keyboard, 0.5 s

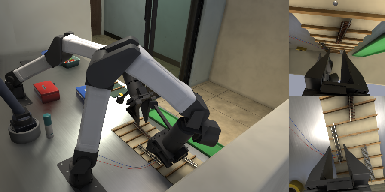R 64 520 592, -26 91 32, 76 -1 64, 33. L 27 519 723, 39 72 -57, 84 -3 54, 32. Camera 574, 4 49 87, 100 -7 0

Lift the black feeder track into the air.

R> a7 f33 w5 k2 q2 L> a2 f32 w7 j2
